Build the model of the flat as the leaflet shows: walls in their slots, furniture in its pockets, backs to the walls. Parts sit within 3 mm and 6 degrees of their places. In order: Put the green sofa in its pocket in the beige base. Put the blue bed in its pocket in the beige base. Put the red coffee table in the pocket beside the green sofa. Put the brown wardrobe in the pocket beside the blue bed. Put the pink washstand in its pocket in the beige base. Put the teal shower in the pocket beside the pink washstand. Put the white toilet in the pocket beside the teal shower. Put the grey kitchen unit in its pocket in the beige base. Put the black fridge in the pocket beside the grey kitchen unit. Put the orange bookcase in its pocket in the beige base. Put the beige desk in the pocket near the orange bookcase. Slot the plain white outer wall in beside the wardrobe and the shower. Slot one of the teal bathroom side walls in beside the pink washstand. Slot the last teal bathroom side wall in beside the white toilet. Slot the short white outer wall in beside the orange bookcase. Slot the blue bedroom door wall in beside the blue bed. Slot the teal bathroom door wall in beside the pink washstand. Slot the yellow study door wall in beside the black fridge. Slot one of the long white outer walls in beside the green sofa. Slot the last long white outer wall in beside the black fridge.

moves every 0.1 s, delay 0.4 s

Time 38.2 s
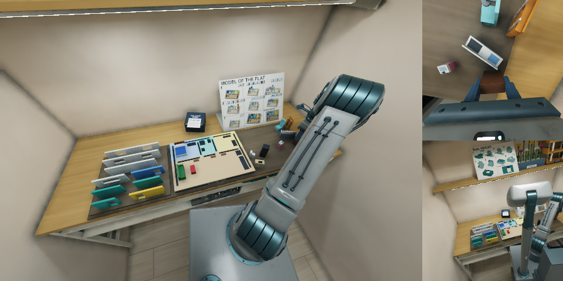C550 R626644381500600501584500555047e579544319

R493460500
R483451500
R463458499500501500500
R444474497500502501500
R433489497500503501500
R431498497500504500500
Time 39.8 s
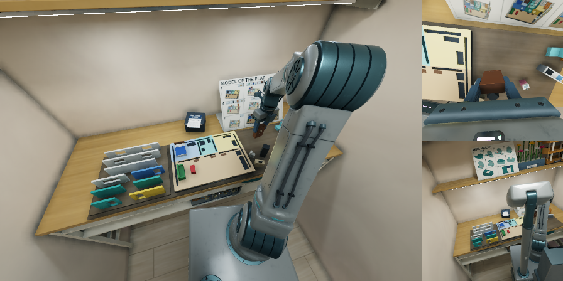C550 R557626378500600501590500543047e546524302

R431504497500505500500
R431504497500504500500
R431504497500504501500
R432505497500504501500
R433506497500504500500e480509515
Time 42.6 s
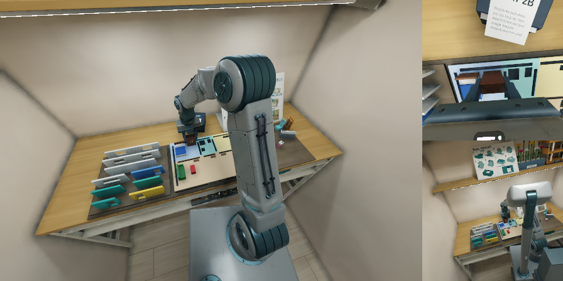C550 R474641373499600501596501527047e518532315

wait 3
R500500500500500500510
R500500500500500500506
hold
hold
R500498500
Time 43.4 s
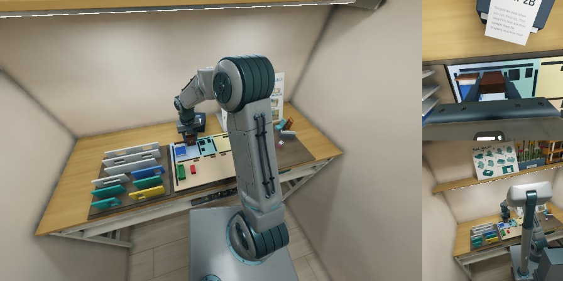C550 R474641373499600500596501527048e518532315

R500489500
R501477500
R505459500
R513448500
R534456500500499500500
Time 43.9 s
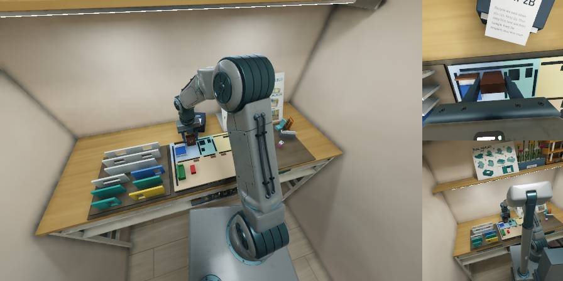C550 R474638373499600500596501527053e518532315

R554474500500497500500
R567493500499495500500
R570504499499493500500
R570510499500492500500
R570511500500492500500
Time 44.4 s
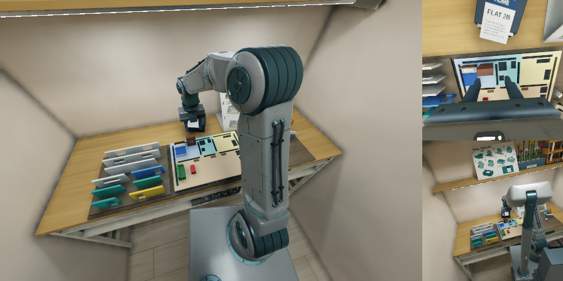C550 R490620374499600501595501530053e526525304

R569512500500493499500
R569512500500492499500
R569512499500492499500
R570511499500492500500
R569512500500492500500
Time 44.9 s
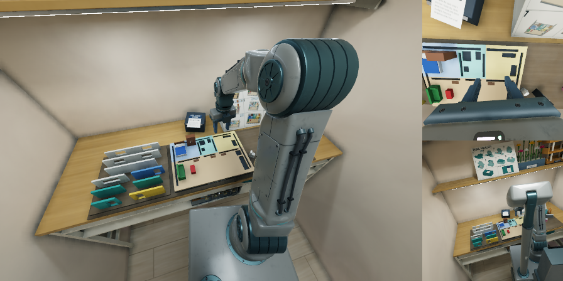C550 R521624374499600501591501541053e536522299

R569511500500492500500
R569511500500492499500
R569511500500492499500
R568513500500493500500
R566513500500494500500
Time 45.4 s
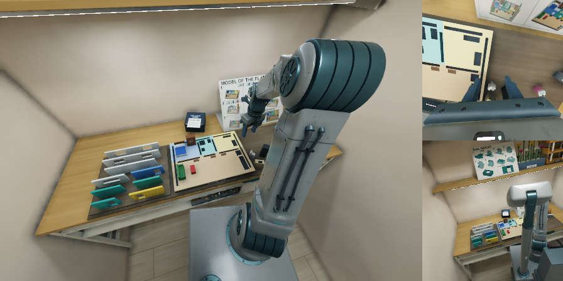C550 R556630374499600501585501553053e546523301

R557514500501495500500
R546514500501497499500
R530513500
R517511500
R506507500
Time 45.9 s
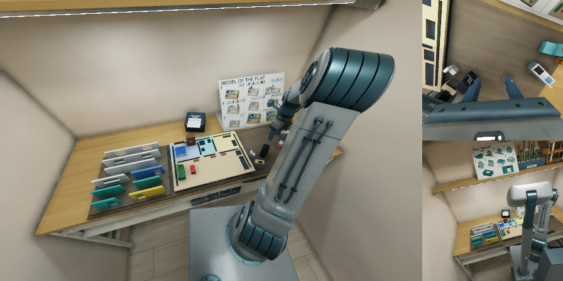C550 R589637374499600501578501563053e560529308

R502503499
hold
hold
hold
R499506500500500500484
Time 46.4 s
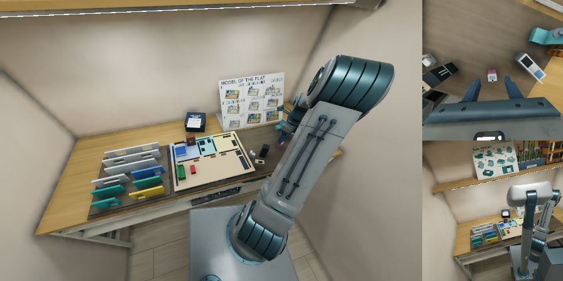C550 R598641374499600501577500564053e565532311

R499514500
R500521500
R500522500
R500518500
R500512500
R500506500
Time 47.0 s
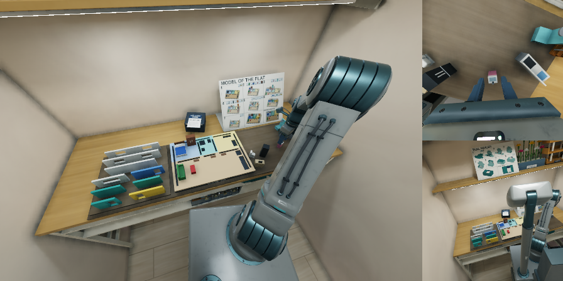C550 R598647374499600501577500563037e566533312

hold
hold
hold
R500499500500499500476
hold
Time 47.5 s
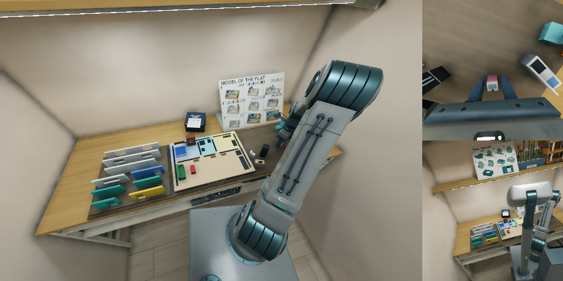C550 R598652374499600501577500563037e567535315

R500500500500500500500
hold
hold
hold
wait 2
R498494500
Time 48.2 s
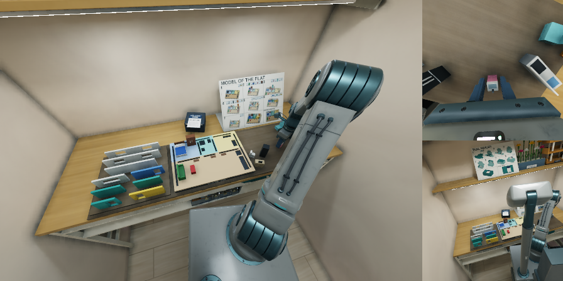C550 R598652374499600501577500564021e567535315

R495484500
R480477499500504500500
R459478496500512500500
R442484495500523500500
R434490494499534500500
R433494494499540500500
R432496494500543500500
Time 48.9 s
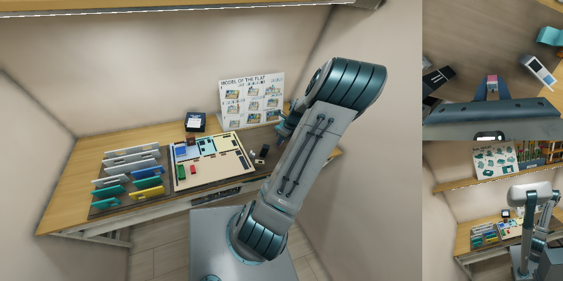C550 R590644373499600501581500558021e561531311

R431497494500543500500
R431498494500544501500
R432498495500544501500
R432497495500544501500
R432497494500543500500
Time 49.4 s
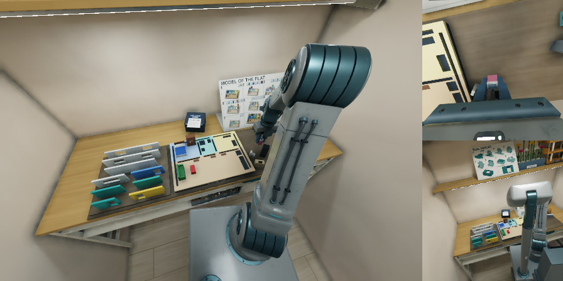C550 R560641370500600501600499503021e543524305

R432498494500543500500
R432498495500543501500
R433499495500541501500
R438501495500533501500
R446505495500522500500
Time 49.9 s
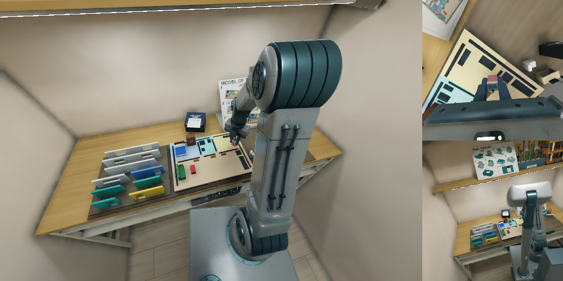C550 R525640367501600500575500434021e529523301

R461508497501511500500
R478511498
R491509499500501501500
hold
hold
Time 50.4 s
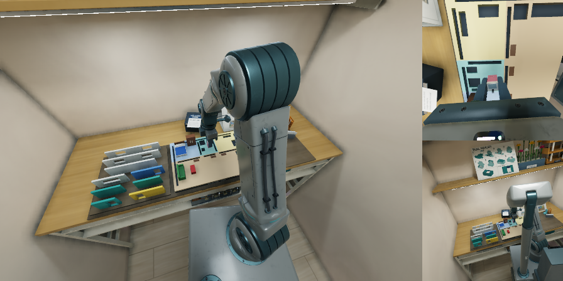C550 R493641364501600500528500404021e517525302

R501500500
hold
hold
R500500500
hold
hold
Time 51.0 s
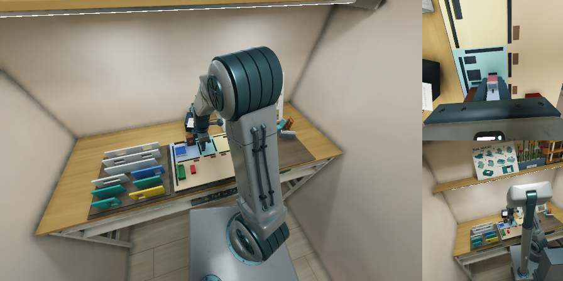C550 R491644364500600500527500404021e515526303

R500501500
R500502500
R500504500
R500505500
R500506500
R500506500
R500506500
R500506500
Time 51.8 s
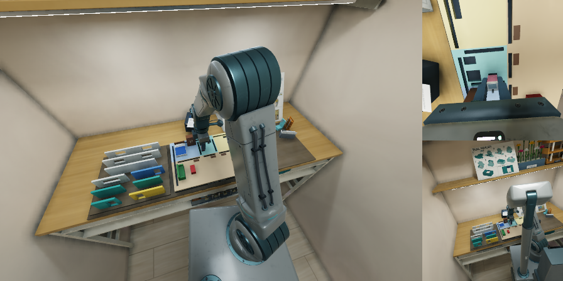C550 R491645364500600500527500404021e515527304

R500508500
hold
R500506500
R500501500
hold
